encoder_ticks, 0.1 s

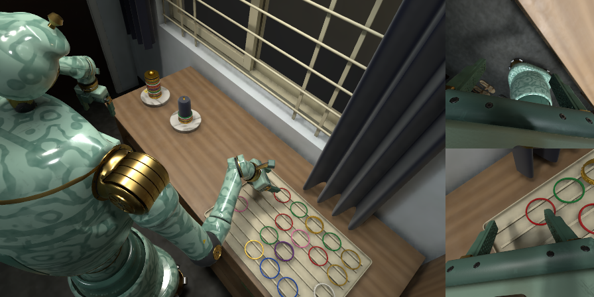R joints 7 26 -3 100 10 -83 -96, 484 -472 78, 49 -55 -68, -75 -66 0, 81. L joints 80 60 -91 115 103 -94 95, 423 279 166, 1 0 -100, 17 -98 0, 110. Torso joints 319. Base. Camera -132 -501 980, 58 23 -78, 42 -90 5
2127,2347,2017,3182,2166,1101,960,81,2958,2730,1011,3352,3215,978,3124,110,319,0,0,2048

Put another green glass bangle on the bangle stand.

2142,2350,2069,3122,2158,1087,1004,81,2958,2730,1011,3352,3215,978,3124,110,319,0,0,2048
